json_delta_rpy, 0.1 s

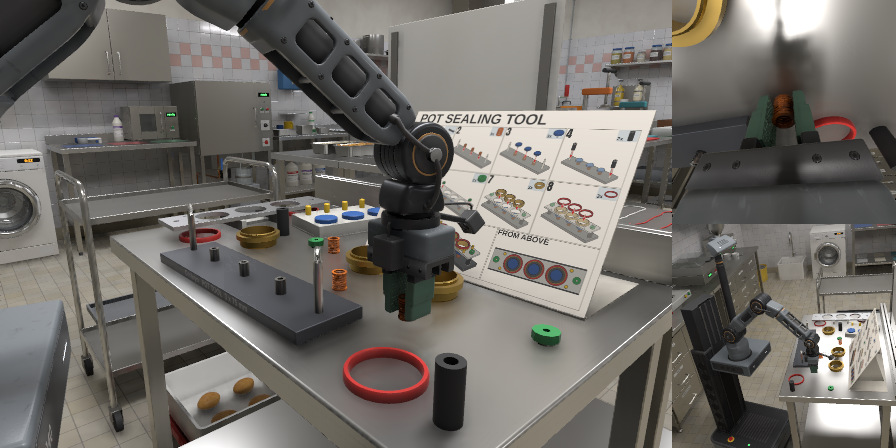R 570 -21 35, -1 0 -100, 23 -97 0, 23. Base. Camera 258 -461 273, 42 87 -24, 90 -44 -1

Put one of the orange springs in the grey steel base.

{"arm": {"position": {"x": -8.2, "y": 14.6, "z": 7.2}, "rotation": {"roll": 0.0, "pitch": 0.0, "yaw": 1.5}, "grip": 0.14}}
